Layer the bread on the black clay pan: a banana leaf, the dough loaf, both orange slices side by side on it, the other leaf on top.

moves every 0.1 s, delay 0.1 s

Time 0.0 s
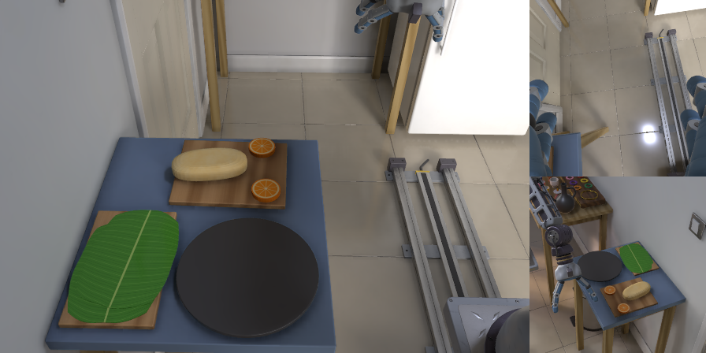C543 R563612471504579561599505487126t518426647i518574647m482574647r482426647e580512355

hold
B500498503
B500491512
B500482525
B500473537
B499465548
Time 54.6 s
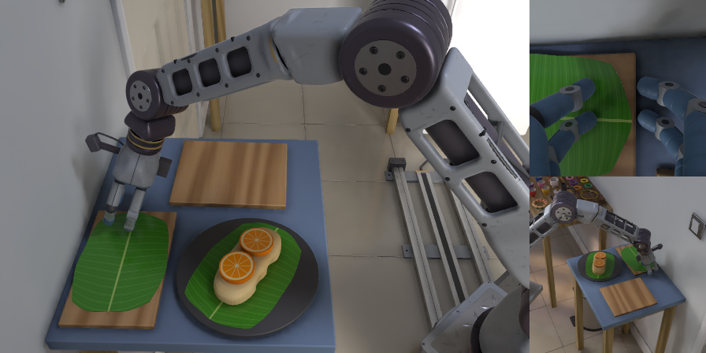C543 R435670405464592486501515599039t518471647i518527646m482529646r482470646e535573376

hold
R500503500
Rr500502501
hold
Rr500502501
hold
R501504501500500500500i500499500r500501500
R501504502498500500500t500504499i500494499m500494499r500506499
R500505503495500501500t500508498i500488497m500489497r500512497
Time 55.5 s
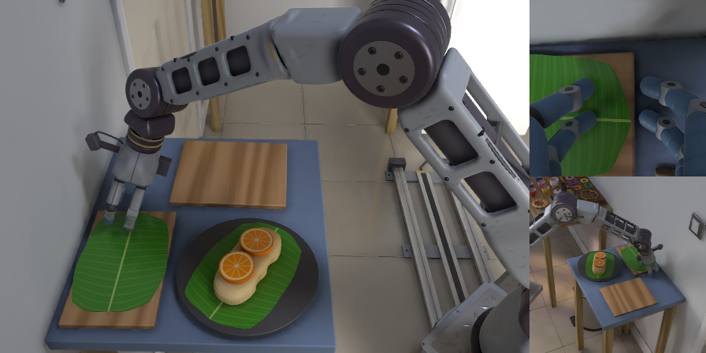C543 R435670405464592485502517599042t518471647i518529647m482530646r482469647e534573377

R500506503493500501500t500510498i500486497m500487497r500515497
R500506502494500500500i500491498
Rt500497501i500506502m500504502r500502501
R501504500t500497502i500506502r500501501
R501503501i500505502r500503501
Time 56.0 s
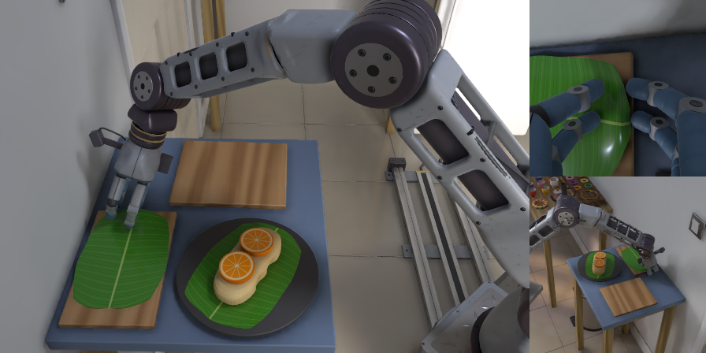C543 R435671406464590476502527596021t518480645i518517645m482521645r482474645e533576381

R500503502502500501500t500503501i500498501
R500503503r500504500
R500502502505499500500t500505500i500495500r500508500
R500501502510499500500t500502500i500499500m500502501
R501501501515500500500t500504498i500495498m500494499r500508498
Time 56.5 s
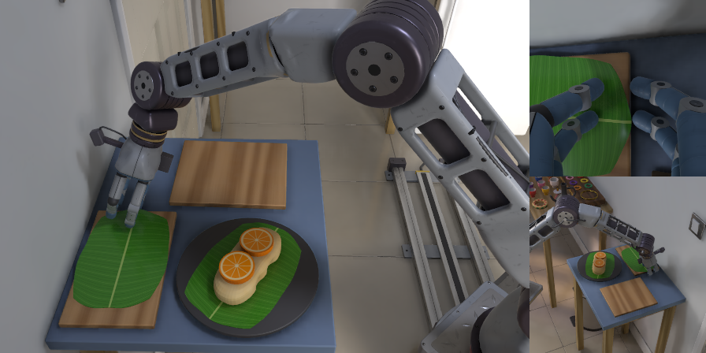C543 R435670407464591479502524597022t518481647i518519647m482524646r482471647e534575380

R501501499518501500500t500507497i500490496m500488497r500514496
R500502498518500500500t500507498i500489497m500488497r500516496
R500503498515499500500t500506498i500491497m500491497r500515496
R501503498513499500500t500504499i500493498m500493498r500511498
R501502498512500500500t500504499i500495499m500494499r500508499
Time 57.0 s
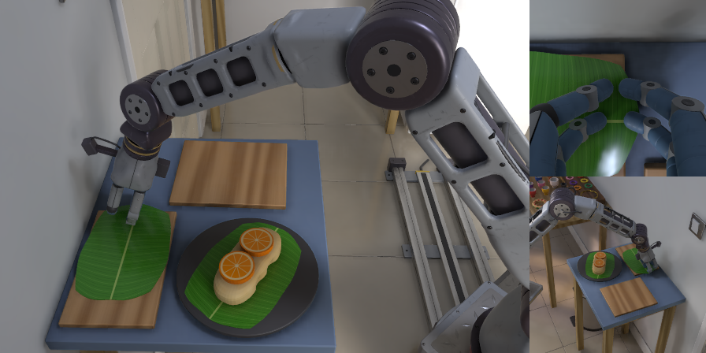C543 R435669407465594504502497600003t518489644i518508643m482512643r482482643e536570372

R501502498509500500500t500502500i500498500m500498500r500504501
R500501498t500503500i500497500m500497500r500504501
R500501499t500495503i500506504m500507504r500492505
Rt500498502i500503503m500504504r500495504
R500500500t500501502i500500503m500501503r500497504
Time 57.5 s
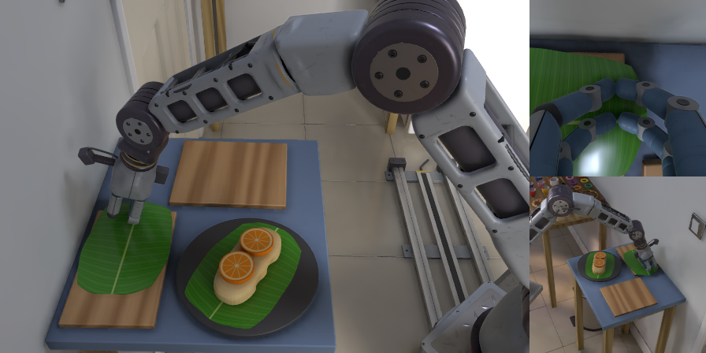C543 R435669406465593515501485599000t518491645i518506644m482509644r482490643e536569368

R500500500i500497501m500497501r500498503
R500499500t500504500i500496500m500496500r500499502
R500499500t500505500i500494500m500495500r500501502
R500498500t500505500m500495500
Rt500506500i500494499m500495500r500503501
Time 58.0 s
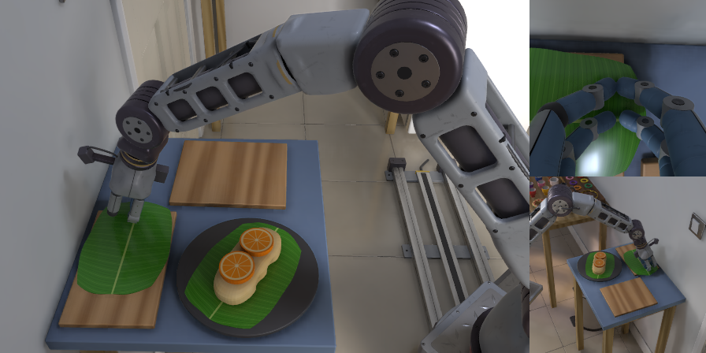C543 R435668406465593515501485599000t518492647i518506647m482508647r482490646e536569368

Rt500507499m500495500r500504500
Ri500494498m500495500r500505500
Rr500506499
Rm500495499r500507499
Rr500508499
R500501500t500506497i500492496m500493497r500505497
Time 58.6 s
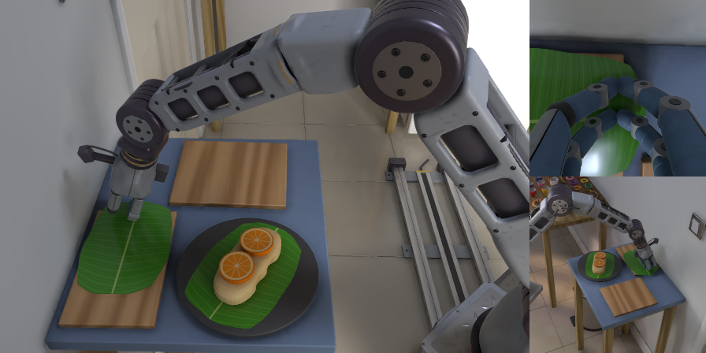C543 R435668406465592515501485599000t518495649i518507649m482505649r482493648e537568368

Rt500510496i500486494m500487494r500510495
Rt500514494i500481491m500482491r500515492
Rt500514493i500480490m500482491r500517492
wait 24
R500497495496501501500
R501494490492501501500
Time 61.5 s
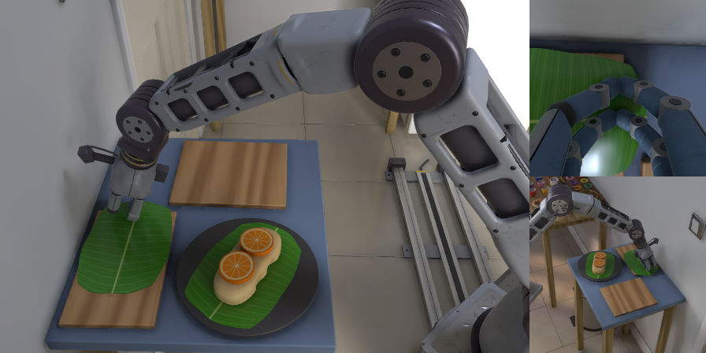C543 R435668406465592514502485599000t518496648i518507649m482504648r482493648e536568368

R501494485490501501500
R500497482490502501500
R500501482494501500500
R500505485t500499499i500498498m500501499r500502499
R499508490
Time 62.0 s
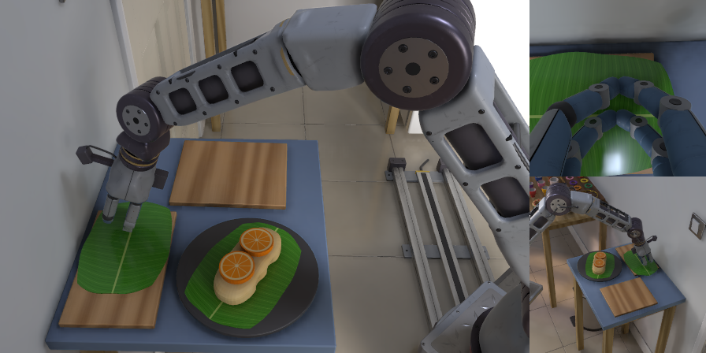C543 R435667397464593502504499600000t518496648i518507649m482504648r482493648e538567368

R499508494t500499498m500501498
R500505495t500502498i500496498m500497498r500504498
R500504494t500512496i500485494m500485494r500511495
R500504491t500515495i500481492m500480492r500515493
R500503489
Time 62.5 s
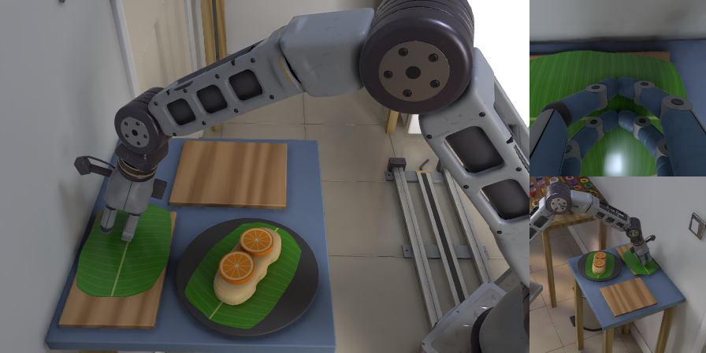C543 R435668394464593502504499600000t518495647i518506648m482505647r482494647e537567366

R500503489i500480491
R500504489t500513494m500482492r500515493
R500504490
R500503491
R500501495
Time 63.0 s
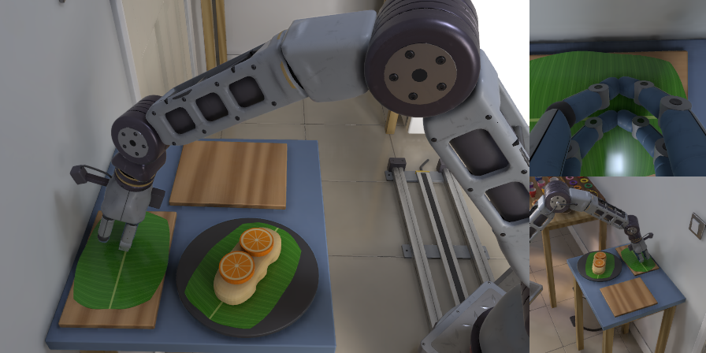C543 R435668389464593502504499600000t518496648i518507649m482505647r482494647e538566364

R500498498
R500495500497500500500t500504497i500490494m500492496r500507496
R500492501496500501500t500488499i500507498m500510499r500491499
R500492506495500501500t500484498i500519498m500522499r500481499
R500493511494500500500t500481500i500520500m500522500r500481501
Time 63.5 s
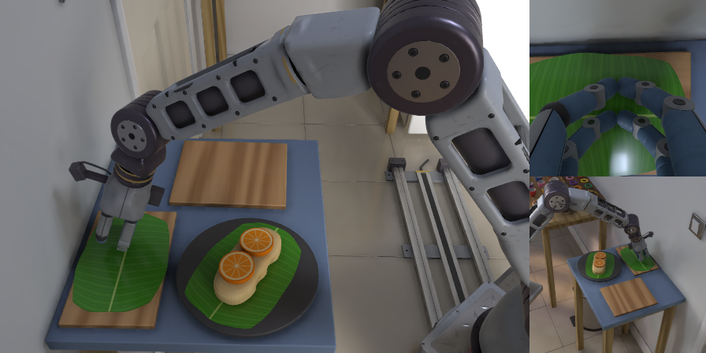C543 R435666388463593498504503600003t518490647i518509646m482508646r482490646e538566364

R500496518494500500500t500486500i500515500
R501498523494500500500r500494500
R501500525494500500500
R501501525494500501500
R501502522494500501500
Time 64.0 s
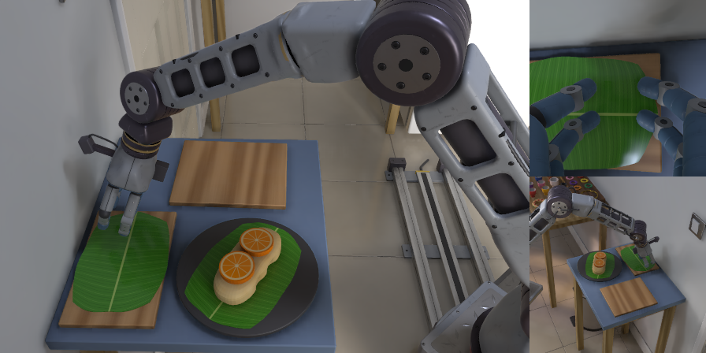C543 R435664399463592488504515599038t518473646i518527646m482527647r482473647e538568371

R501501518494500500500
R500502513495500500500
R500500509496500500500
R500500504
hold
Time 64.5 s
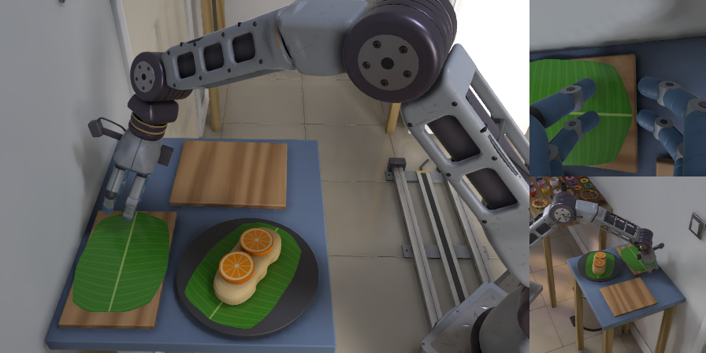C543 R435665406463590479504524597039t518473646i518527646m482527647r482473646e536572378

hold
R500506499502500500500t500498500i500502500m500502500r500498500
R500512498504500500500
R500514498504500500500
R500511499504500500500
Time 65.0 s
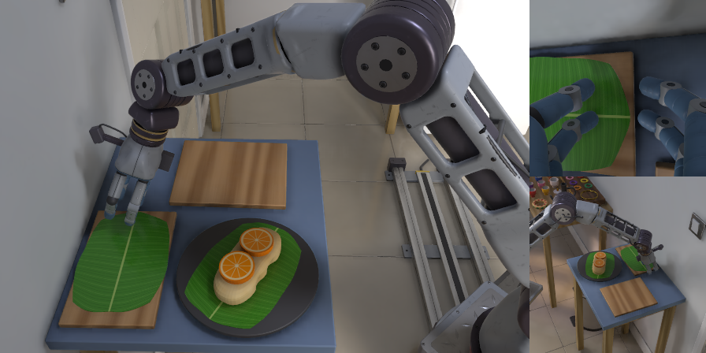C543 R436668406463591482503521598042t518471646i518529646m482529647r482471647e536573378

R500507499
R500503500t500501500i500498500m500498500r500502500
R500504502498500499500t500502500i500497500m500496499
R500504503496500500500t500506499i500492498m500491498r500508499
R500504502496500500500t500509498i500487497m500487497r500514498
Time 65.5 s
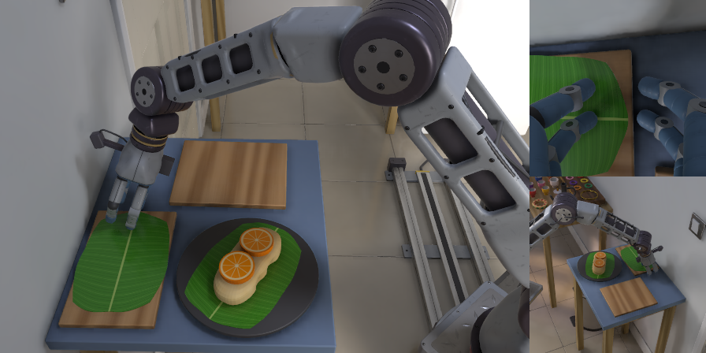C543 R435670406463592483504520598040t518472646i518528646m482527647r482470646e535573378

R500504502497500500500t500509498i500487497m500488497r500516497
R500504502498500500500t500497501i500506502m500506502r500502501
Rm500508502
Rm500510502
Rr500499501
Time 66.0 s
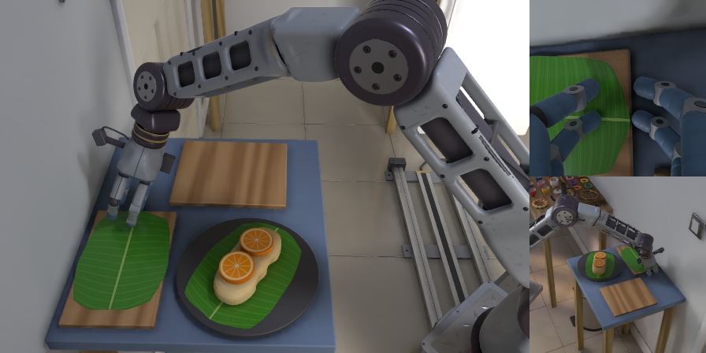C543 R436670407463590478504525597032t518476646i518523646m482522646r482474646e534575380

Rt500501500i500499500m500504501r500500501
R500504501498500500500t500502500i500495499m500498500r500503500
R500504503497500501500t500506499i500490498m500493499r500508499
R500504504497500501500t500509497i500487496m500488497r500513496
R500504504497500500500t500509498i500488497m500488497r500516496
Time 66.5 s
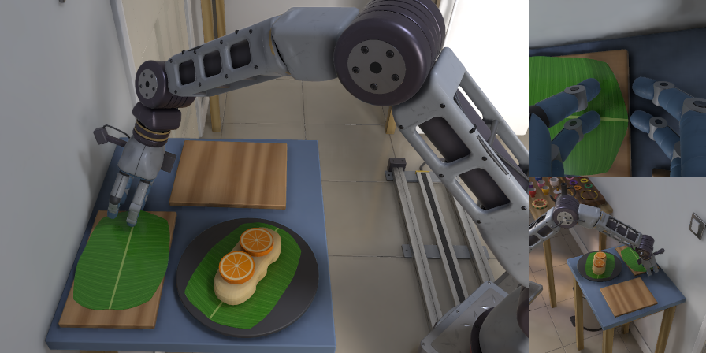C543 R436670407463590476504528596029t518477646i518522646m482521645r482474647e534575381

Rt500506498i500491497m500490497r500516496
Rt500495503i500508503m500507503r500501502
Rt500493503m500510503r500499502
Rm500511503r500498502
Rm500506501
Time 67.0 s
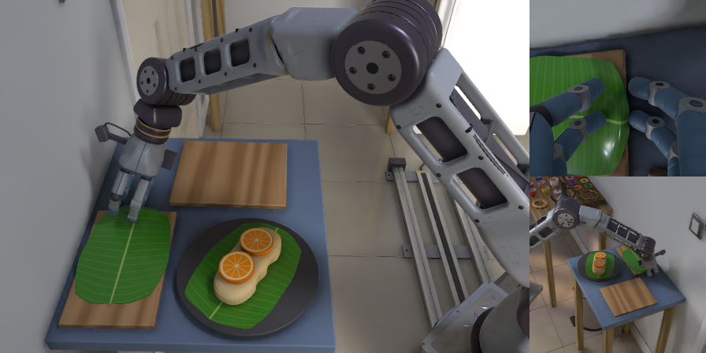C543 R436670408463589473504530595024t518479647i518519646m482519646r482479646e534577383

Rt500499500i500502500m500507501r500497502
R500504498501500500500t500498500i500503500m500509501r500495502
R500504496503500500500t500499500i500502500r500496502
R500504495503500500500t500496500i500504500m500512502r500491502
R500504495502500500500m500511502r500490502
R500505497i500503500m500511502r500490502
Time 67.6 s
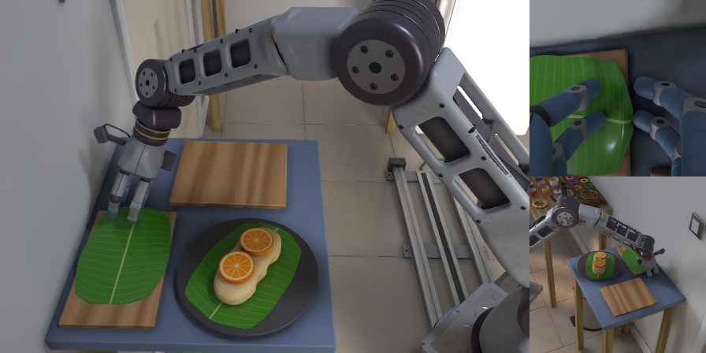C543 R436670407463590475504528596032t518476647i518524646m482523646r482478646e534576381

R500505498499500500500
Rm500510502r500501499
Rm500511502r500504499
R500505499m500511503
hold
Rm500511503
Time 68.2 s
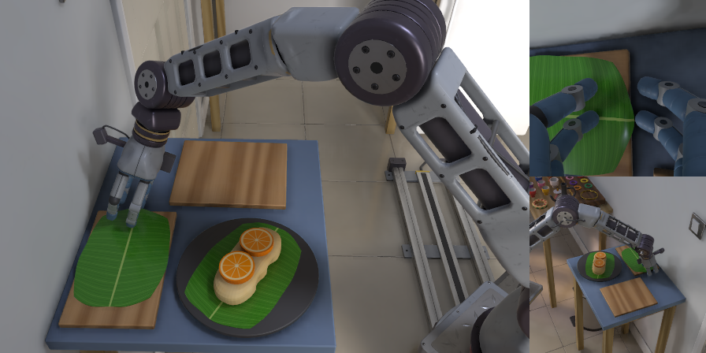C543 R436670407463590476504527596037t518474647i518527646m482526645r482472647e534575381

R500502497501500500500
R500500496503500500500m500512504
R500499496504500500500
R499499496506500500500
R499499496508500500500
R500498496510500500500m500505501
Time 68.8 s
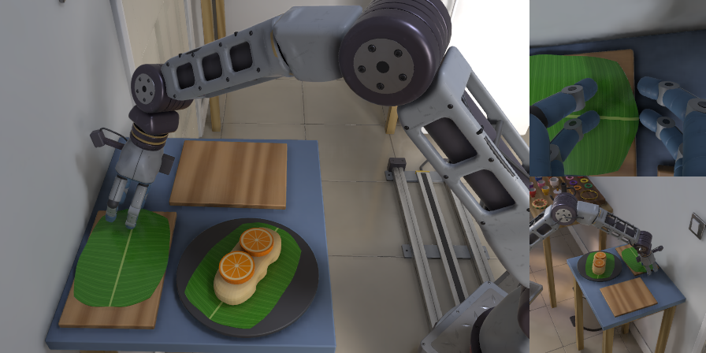C543 R436669405464591482504521598037t518474647i518527646m482532648r482473647e535573378

R500497495511500500500m500501500
R500497494511500500500m500493498
R500498494511500500500m500491498
R500499495511500499500m500493498
R500500496509500499500
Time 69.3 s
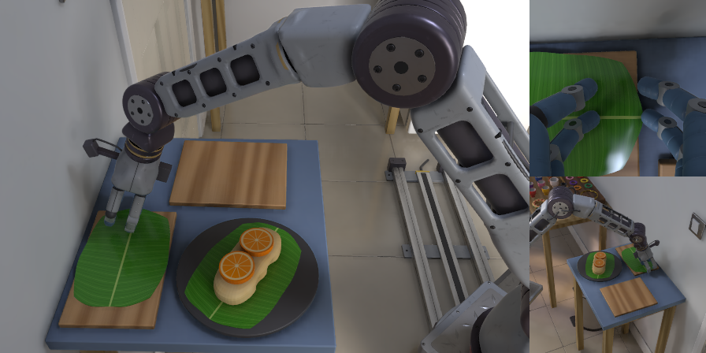C543 R435668403464593501504501600037t518474647i518527646m482531648r482473647e537569371

R500501496505500500500t500502500i500499500m500497499r500502500
R500502497503500500500t500502499i500498499m500497499r500503499
R500503497503500500500t500506498i500492498m500492498r500507498
R500503497t500509498i500487497m500487497r500512497
R500502497502500500500t500505499i500492499m500492499r500507499
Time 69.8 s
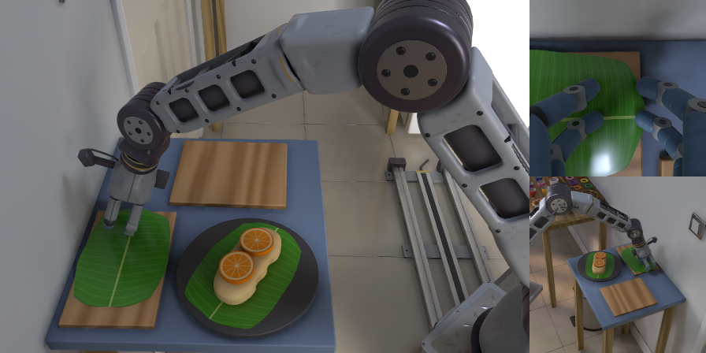C543 R435668401464593511504490599032t518477646i518524646m482524646r482478645e537567367

R500501497t500506499i500492498m500492498r500509498
R500501497502500499500i500496500m500496500r500504500
R500500498t500497502i500504503m500504503r500495503
R500500497501500500500t500498502i500503503m500502503r500497503
R500501497t500501502i500499502m500499502r500499503
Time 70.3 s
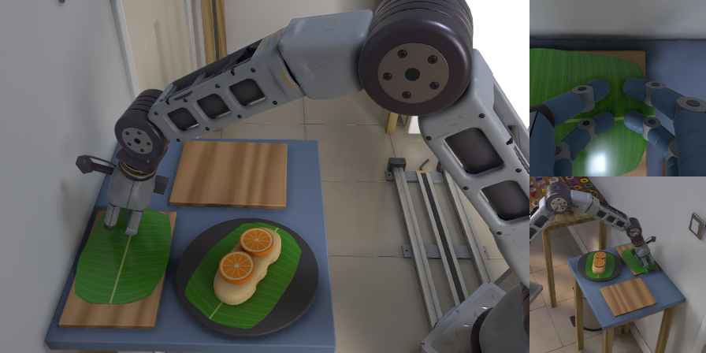C543 R435669400465593513504487599014t518484645i518514645m482515645r482488644e537567366

R500502496501500500500t500504500i500496500m500496500r500501502
R500501496t500505500i500495500m500495500r500501502
R500502497501500500500t500505500i500495500m500495500r500501502
R500501497501500500500t500504500i500495500m500495500r500501502
Rt500505500i500495500m500495500r500502502
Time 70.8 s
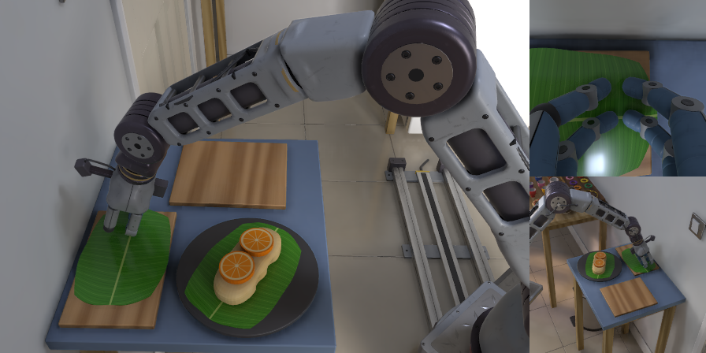C543 R435669398465592515504485599008t518488647i518512647m482512647r482493645e537567364

R500501499t500505500i500495500m500495500r500502501
Rt500505500i500495500m500494500r500503501
R499501500t500505500i500495500m500493499r500504501
R499500500t500505500i500494500m500492499
R500499500t500506499i500493499r500504500
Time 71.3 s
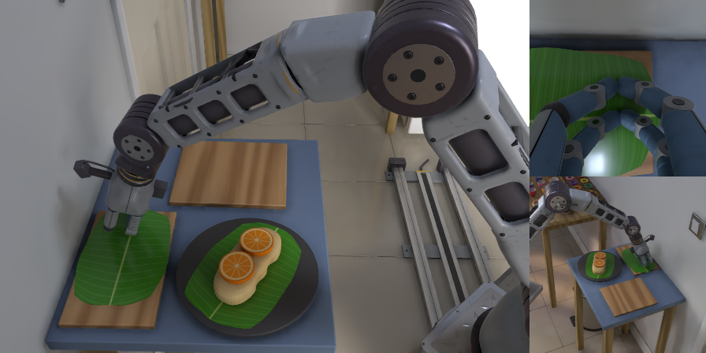C543 R435668398465592515504485599000t518493647i518507648m482508648r482496647e537567364

Rt500505498i500492497m500490496r500506498
Rt500509495i500486493m500484492r500513494
Rt500513494i500481490m500479490r500518491
hold
Ri500482491
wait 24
R500497501498500500500t500512494m500481490r500517491
R500494502495500500500t500504496i500491494m500489493r500508494
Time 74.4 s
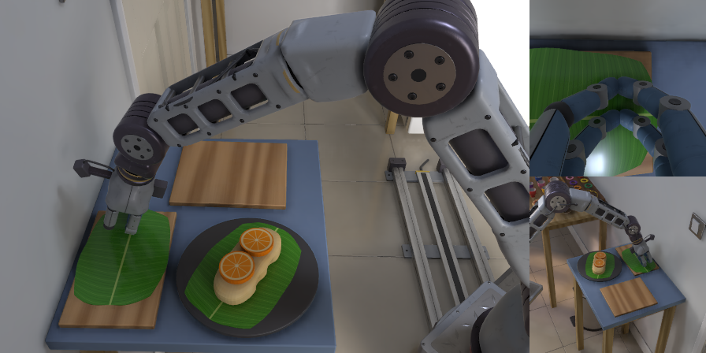C543 R435668398465592515504485599000t518495648i518506648m482507649r482496648e537566364

R500492506493500501500t500491499i500507498m500505497r500492498
R500492510492500501500t500482499i500518499m500516498r500481499
R500493515491500501500t500483500i500518500m500517499r500481500
R499494518491500501500
R500497519492500500500i500506500
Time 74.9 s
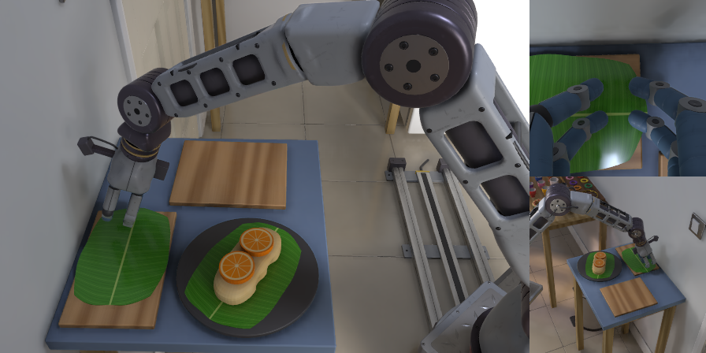C543 R435664403464593502504500600027t518478646i518521647m482521646r482480646e538567369

R501500517492500500500
R500504513491500500500
R500508508491500500500
R500512504492500500500
R500511502492500501500
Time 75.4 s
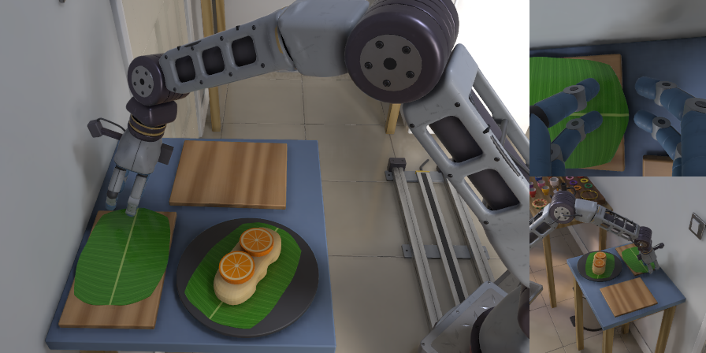C543 R436666409464592487504516599033t518476646i518525647m482524646r482476646e536572377

R500510501493500501500
R500507501494500500500
R500504498495500500500
R500502496
R500500496
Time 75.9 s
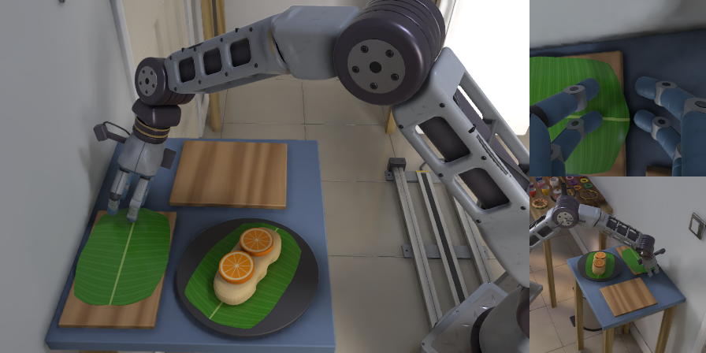C543 R436670408463590476504527596033t518476646i518525647m482524646r482476646e534575382

R500500496
hold
R500500499
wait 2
R500499499502500500500
R500499497504500500500
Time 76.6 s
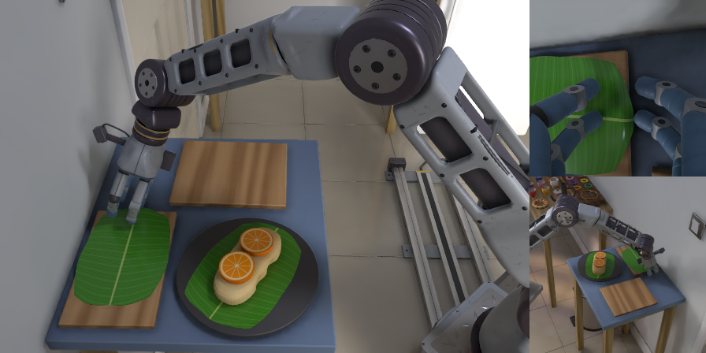C543 R436670407463590476504527596033t518476646i518525647m482524646r482476646e535575381

R500498496506500500500
R500498497508500499500
R500497497509500499500
R500498495509500500500
R500498495510500500500
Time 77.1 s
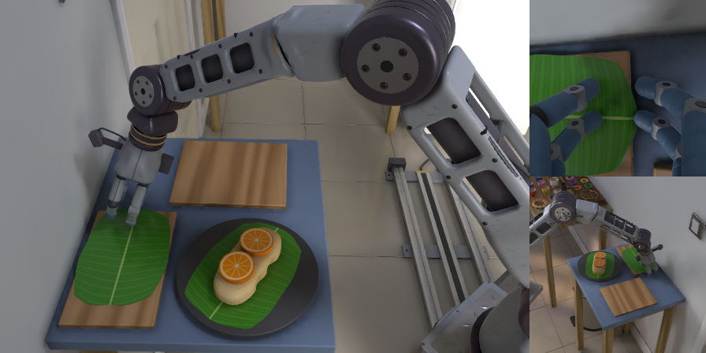C543 R436669406464592487504515599033t518476646i518525647m482524646r482476646e536572376

R500498495510500500500
R499498494509500500500
R500498495508500499500
R500499497506500499500
hold
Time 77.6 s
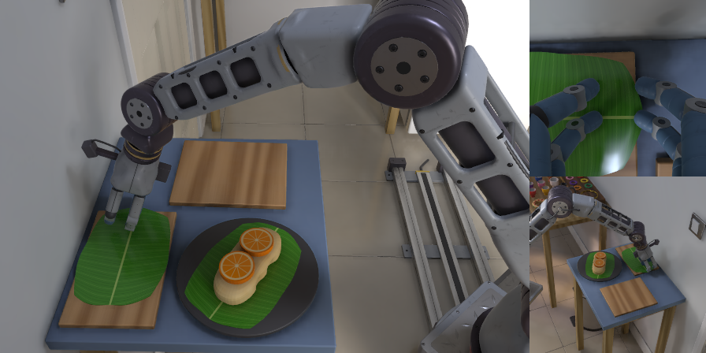C543 R435668404464593502504499600033t518476646i518525647m482524646r482476646e537569370

hold
hold
R500494497499500500500t500496500i500504500m500504500r500496500
R500488493t500493500i500507500m500507500r500492500
R499489484498500500500t500492500i500508500m500508500r500492500
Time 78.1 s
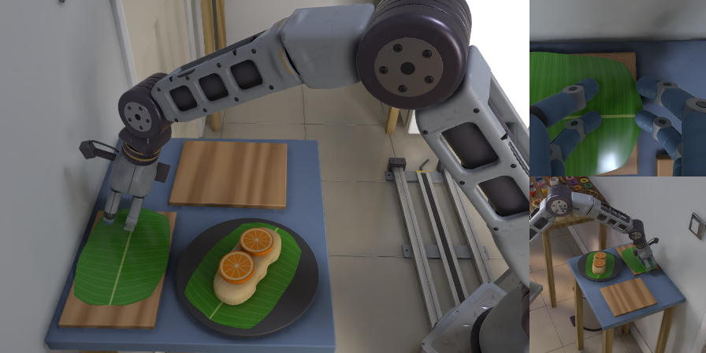C543 R435666403464593505504496600037t518473646i518526647m482526646r482474646e537568369

R499493474498500500500r500494500
R499495464498500500500
R499496457498500500500
R499499453497500500500
R499499452
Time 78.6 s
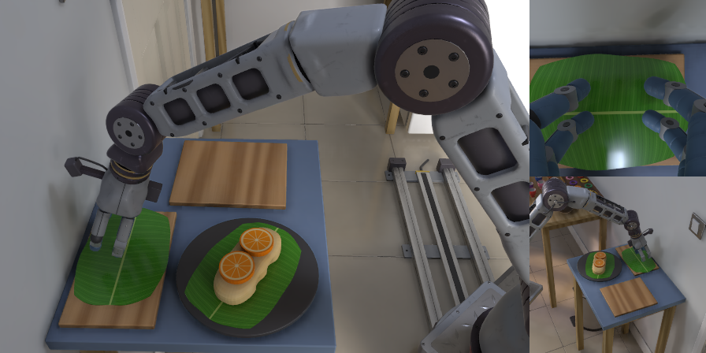C543 R435663387464593502504499600050t518467646i518533647m482533646r482467646e540564362

R499501455498499500500
R499503460497499500500
R499507470497500500500
R499511479497500500500
R500513489
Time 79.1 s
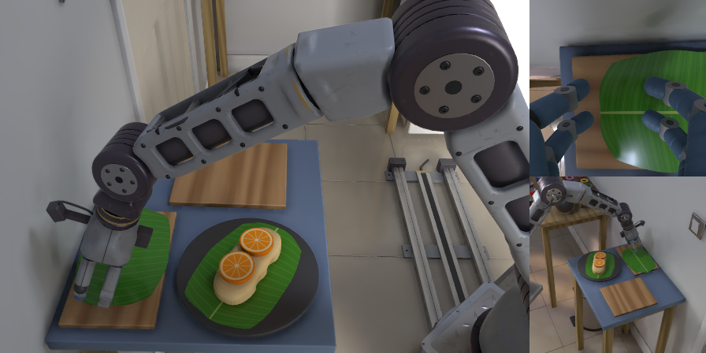C543 R434665364464593497504504600050t518467646i518533647m482533646r482467646e540563354

R500511497498500500500
R500506498
R500502496
R500502491m500501501
R500502488501500500500m500499501
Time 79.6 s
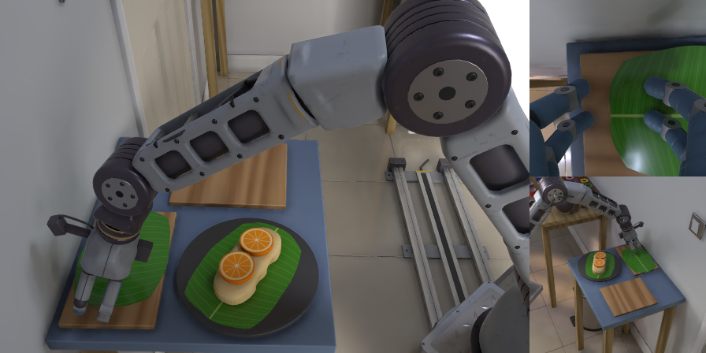C543 R434668361464593496504506600050t518467646i518533647m482535646r482467646e538564353

R500503484503500500500
R500504482506500499500m500496501
R500505482508500499500
R500506482509500500500m500495500
R500507484510500500500m500494500
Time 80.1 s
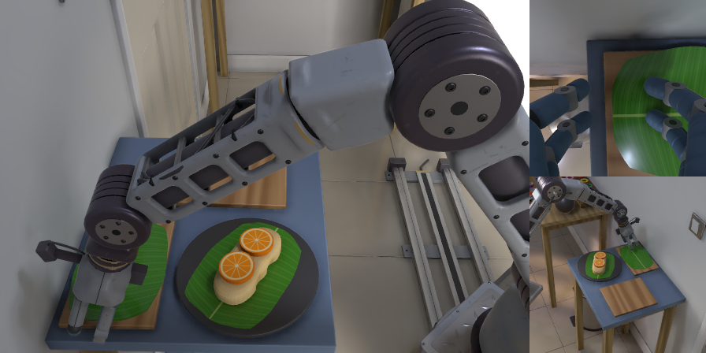C543 R434668353464593504504497600050t518467646i518533647m482537647r482467646e538564347

R500507487510500499500m500493499
R500505492m500492499
R500503497501500500500m500491499
Rm500491499
Rm500491499
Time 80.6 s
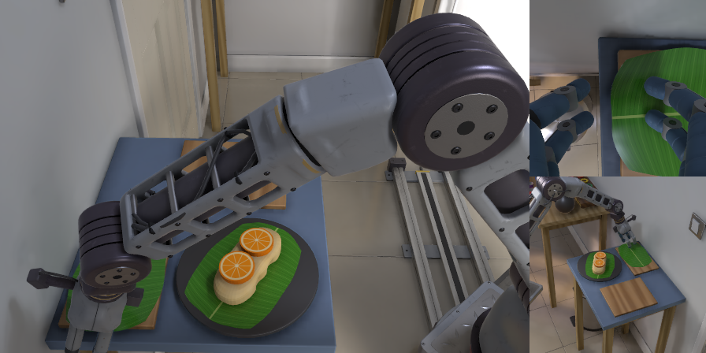C543 R434670349465592517503483599050t518467646i518533647m482536647r482467646e537565342

hold
hold
R500505498507500500500t500501500i500498500m500495500r500501500
R501507495514500499500t500504500i500496500m500494500r500504500
R501508493517500499500t500505500i500495500r500505500
R500508494518500499500t500505500i500495500m500495500r500505500
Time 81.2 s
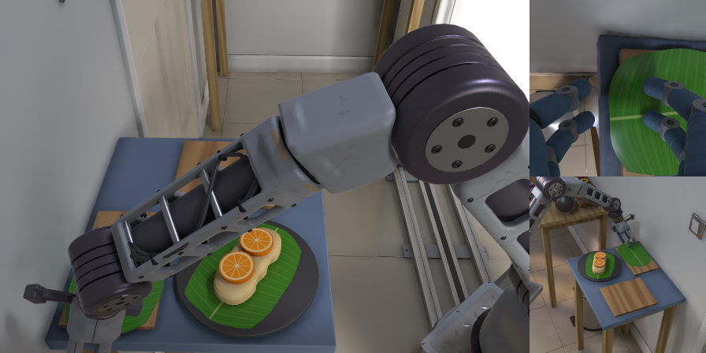C543 R434671348466589529503470595046t518469646i518531647m482534647r482469646e536566338

R500507494517500500500t500505500i500495500r500505500
R500505494516500500500t500505500i500495500m500493500r500505500
R500503494513500500500t500504500i500495500m500499500r500505500
R499501496509500500500i500496499m500496499
R499498499499501500500t500506499i500491498m500490498r500508498
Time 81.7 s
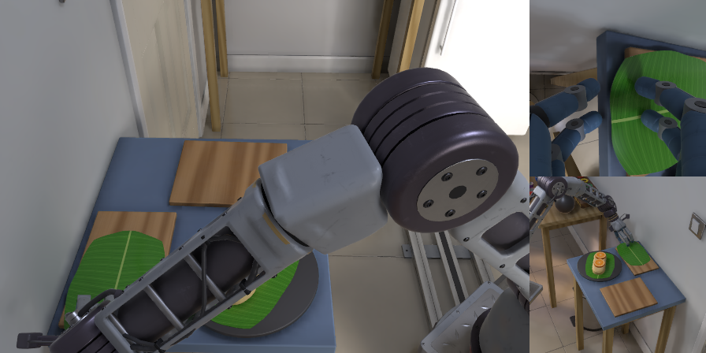C543 R434673345466578553502444583031t518477646i518524647m482532647r482476646e531571329

R500496502490501500500t500502500i500497500m500497500r500502500
R500494504485500501500t500504500i500497500m500495500r500504500
R500494505483500501500t500504501i500497501m500494501r500503501
R500494507482500501500m500490500
R500496508482500501500t500505500i500496500m500489500r500504500
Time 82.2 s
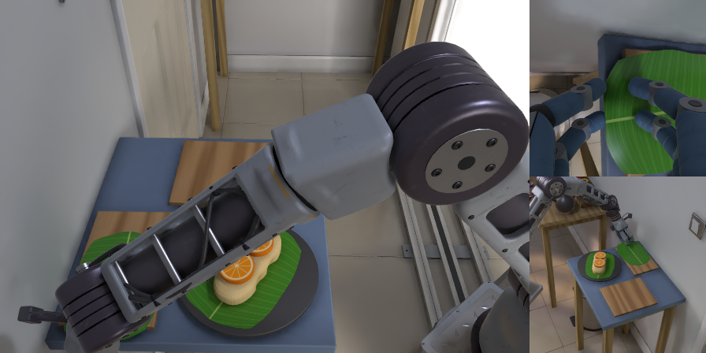C543 R434670346466587535503464593019t518483647i518517646m482524647r482482646e534567334

R500497508482500501500t500505500i500495500m500489500r500505500
R500498508482500501500t500504499i500495499m500496499r500505499
R499500508482500501500t500507498i500490497m500491497r500510497
R499500508482500500500t500509496i500488495m500488495r500512495
R500500508482500500500t500508497i500489496m500489496r500511496
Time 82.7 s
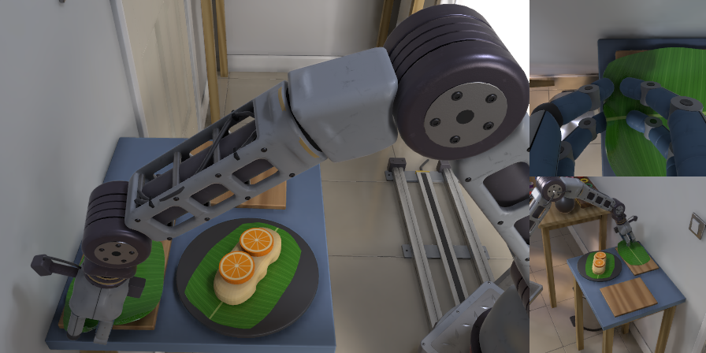C543 R434669350464593505504496600001t518491645i518508645m482514645r482491645e538564344

R500500507484500501500i500494498m500494498r500505498
R500499504490500501500t500501500i500499500m500500501r500500501
Rm500501501r500499501
R500499500t500501500i500499500
R500499500
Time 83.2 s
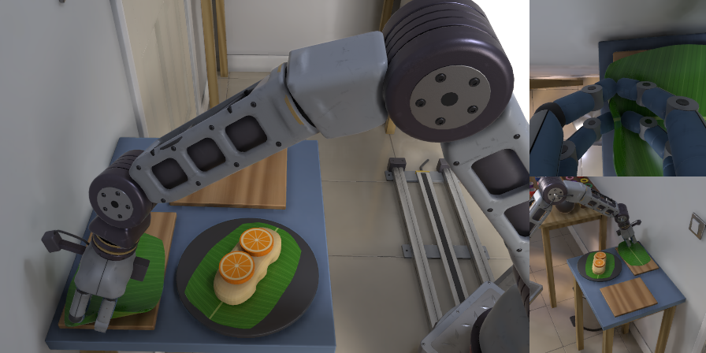C543 R434668351464592487504515599000t518493645i518506644m482511645r482494644e538564351

R500498500r500501500
R500497500m500499500
Rt500502500
hold
Ri500497500
Rt500503499r500502500
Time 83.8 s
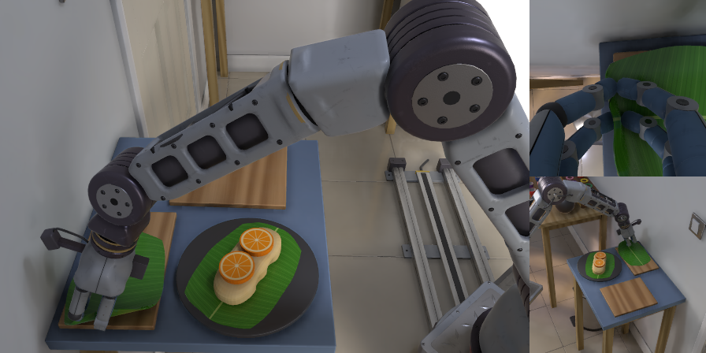C543 R434667352464592487504515599000t518493646i518506645m482510645r482494644e538564351

R500499500r500501500
R500494501t500502499
R500487503
R501478506502501500500
R502469509503502501500
R505461513504502501500
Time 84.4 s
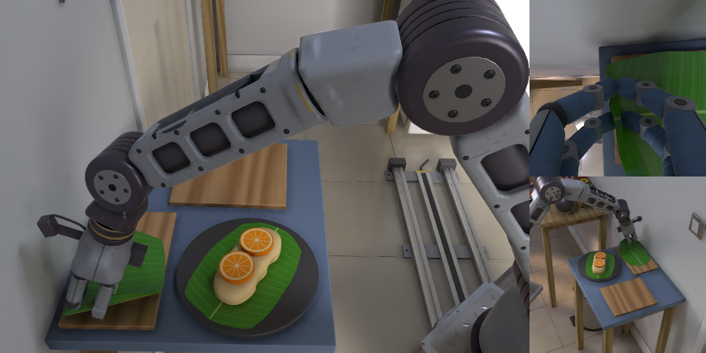C543 R434660354463592490505513599000t518493646i518506646m482511645r482494645e541562351

R509457518504502500500
R511454521504503500500
R511453523504503501500
R512453523504503501500
R514454524504503501500
